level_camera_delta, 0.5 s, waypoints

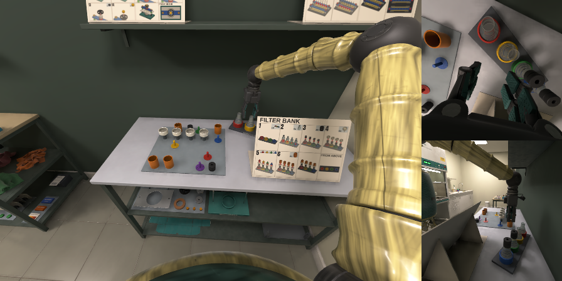R 231 482 820, 0 100 0, 100 0 2, 54. Base. Head -13 40. Camera 646, 0 65 76, 100 0 0

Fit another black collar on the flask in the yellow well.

R358535372500500500500 B500500500
